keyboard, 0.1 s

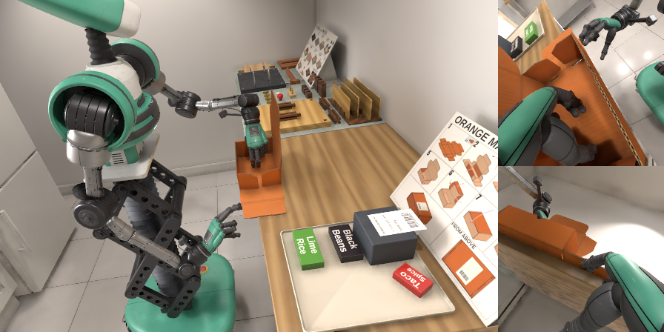R -124 742 818, 84 20 51, 18 -98 10, 96, tips 16 -12 123, 24 106 124, 6 106 125, -10 40 66, -21 39 60. L -57 647 1054, -2 99 15, -15 -15 98, 52, tips 15 -13 124, 24 -79 125, 6 -81 125, -10 -40 66, -22 -39 59. Base. Camera 1549, -6 54 84, 99 12 0

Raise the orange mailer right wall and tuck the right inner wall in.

R> d8 f1 w1 L> z7 index 0 -1 1
